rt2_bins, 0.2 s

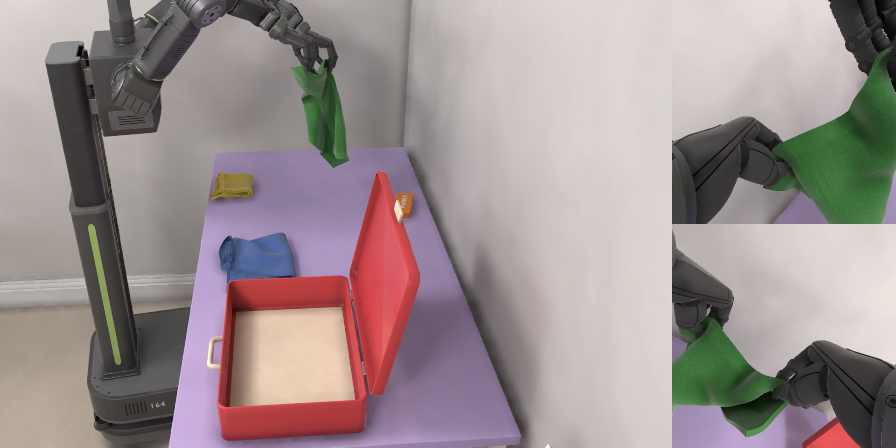R 541 -107 492, 19 -7 -98, 90 -38 20, 0, tips 12 35 105, 19 45 106, 2 42 107, -11 38 102, -23 40 92. L 621 0 448, 20 -21 -96, -87 40 -27, 0, tips 10 -38 102, 18 -50 107, 2 -46 105, -10 -39 103, -23 -41 92. Base. Camera 166 -1968 1097, 21 84 -51, 97 -24 0

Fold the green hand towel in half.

0 127 126 124 128 125 147 254 128 128 128 128 128 128 128 128 128 128 128 128 128 128 128 117 135 135 119 132 138 255 128 128 128 128 128 128 128 128 128 128 128 128 128 128 128 128 128 128
